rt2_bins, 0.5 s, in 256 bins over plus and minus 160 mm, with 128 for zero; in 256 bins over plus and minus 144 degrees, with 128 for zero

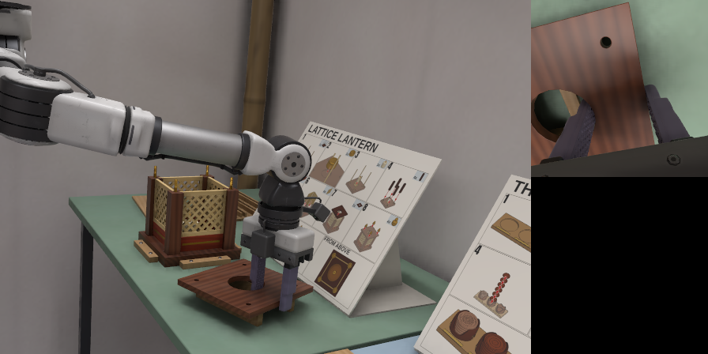R 612 -450 34, 0 1 -100, 36 -93 -1, 50. Base. Camera 160 -1197 420, 48 85 -22, 88 -47 9

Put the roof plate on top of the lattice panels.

0 129 136 206 128 128 127 162 128 128 128
